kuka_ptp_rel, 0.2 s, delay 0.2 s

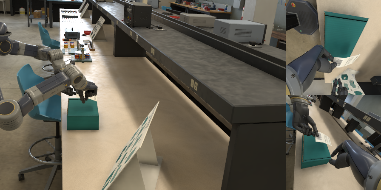R joints 50 66 -68 90 92 -67 -23, 526 -118 1065, 1 28 -96, 56 79 24, 0, tips 15 36 125, 16 58 126, 7 44 74, -10 40 66, -22 39 60. L joints 44 74 -87 112 67 -63 -154, 488 24 1046, 66 -70 -29, 29 -13 95, 0, tips 15 -42 123, 17 -50 125, 6 -45 63, -10 -43 55, -22 -42 50. Torso joints 632. Base. Camera 495 -1602 1623, 20 92 -33, 98 -18 7

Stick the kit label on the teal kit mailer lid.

R: PTP_REL {A1 -3.97, A2 2.30, A3 -0.46, A4 -4.05, A5 -0.28, A6 -1.92, A7 -5.05}
R: GRIP(0.0)
L: PTP_REL {A1 0.04, A2 0.00, A3 0.00, A4 0.10, A5 -0.03, A6 -0.02, A7 0.05}
